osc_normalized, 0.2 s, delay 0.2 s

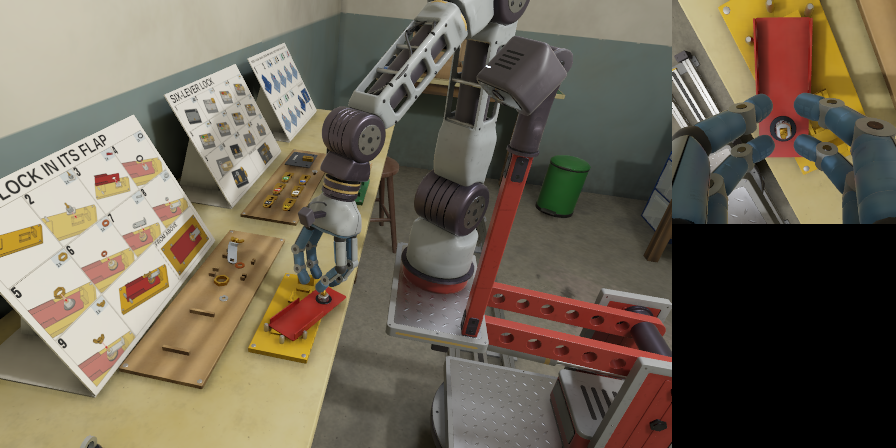R 550 322 74, 11 23 -97, 91 -42 0, 15, tips 18 -16 147, 18 16 147, -18 15 146, -18 -16 147. Base. Camera 439 942 539, 12 -86 -49, -98 -19 8

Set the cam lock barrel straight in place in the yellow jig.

[-0.001, 0.000, -0.009, 0.000, 0.000, 0.000, 0.75, 0.000, 0.000, 0.000, 0.000, 0.000, 0.000, 0.000, 0.000, 0.000, 0.000, 0.000, 0.000, 0.000, 0.000, 0.000]
